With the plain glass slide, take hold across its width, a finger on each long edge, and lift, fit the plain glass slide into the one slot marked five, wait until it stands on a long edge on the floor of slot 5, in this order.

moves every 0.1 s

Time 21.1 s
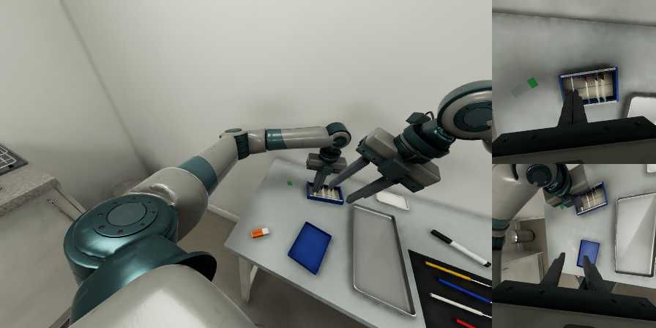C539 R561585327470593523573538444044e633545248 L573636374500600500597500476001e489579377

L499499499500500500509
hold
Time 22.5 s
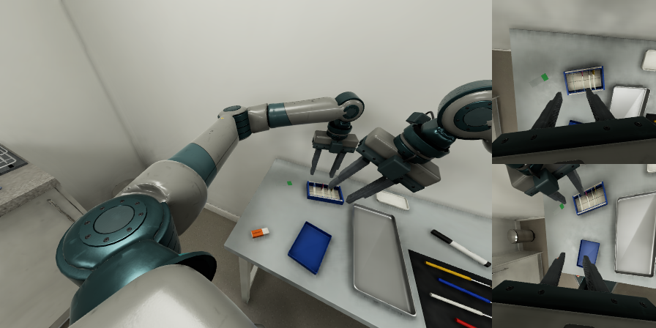C538 R561584327470593523573538444044e633545248 L573612374500600500597500476060e490560380

hold
hold
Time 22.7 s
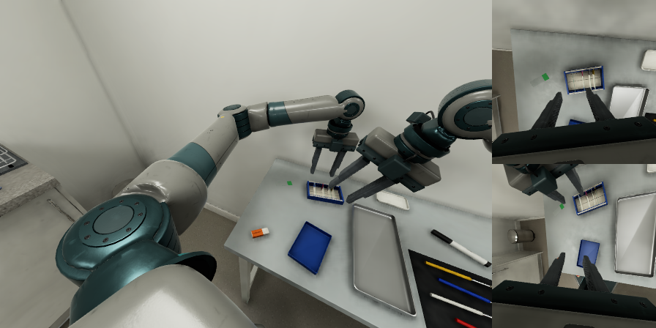C539 R561584327470593523573538444044e633545248 L573611374500600500597500476060e490559380

hold
L500499498
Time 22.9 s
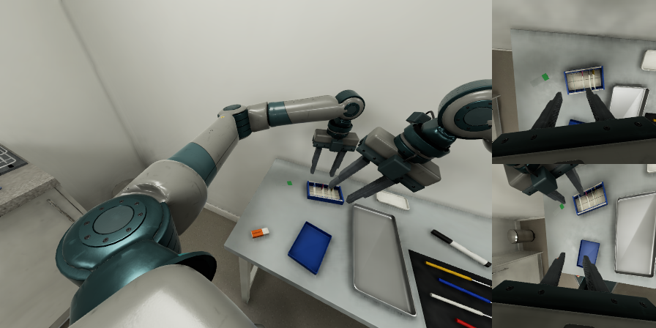C539 R561584327470593523573538444044e633545248 L573611374500600500597500476060e490559380

hold
hold
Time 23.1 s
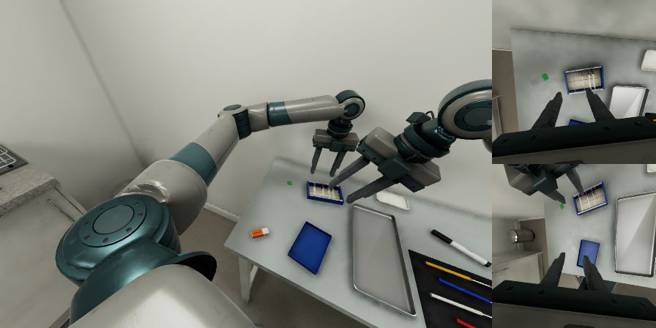C539 R561584327470593523573538444044e633545248 L573611374500600500597500476060e490559380

hold
hold
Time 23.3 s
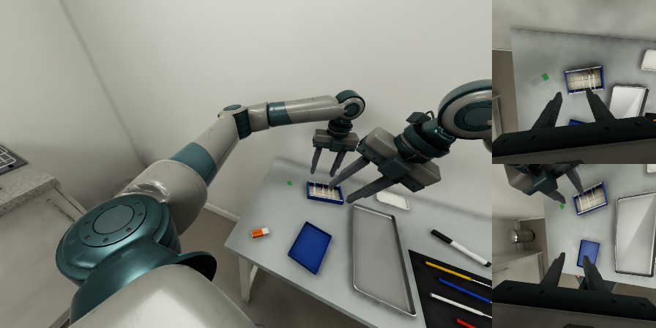C539 R561584327470593523573538444044e633545248 L573611374500600500597500476060e490559380

hold
hold
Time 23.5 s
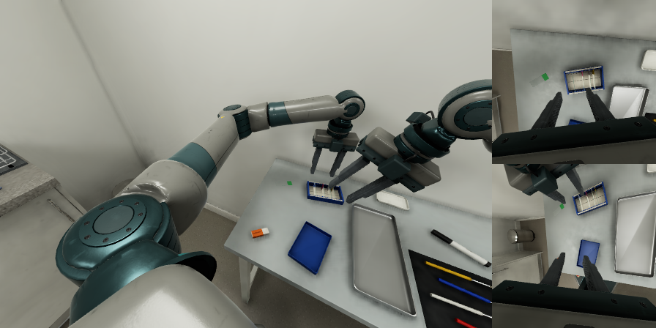C539 R561584327470593523573538444044e633545248 L573611374500600500597500476060e490559380

hold
hold
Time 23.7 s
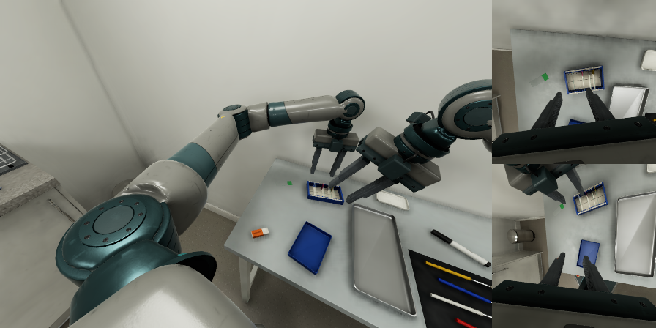C539 R561584327470593523573538444044e633545248 L573611374500600500597500476060e490559380

hold
hold
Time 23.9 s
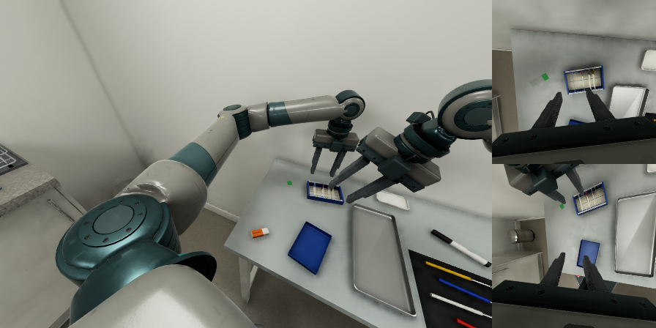C539 R561584327470593523573538444044e633545248 L573611374500600500597500476060e490559380

hold
hold
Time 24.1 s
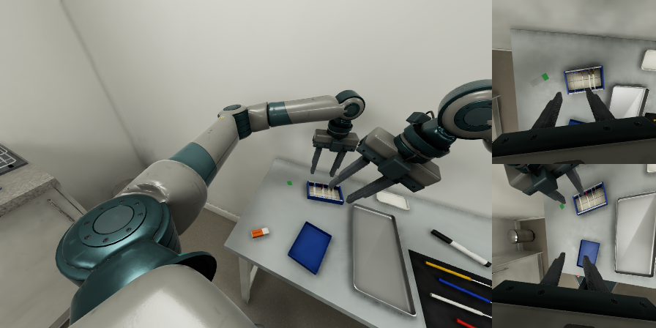C539 R561584327470593523573538444044e633545248 L573611374500600500597500476060e490559380

done
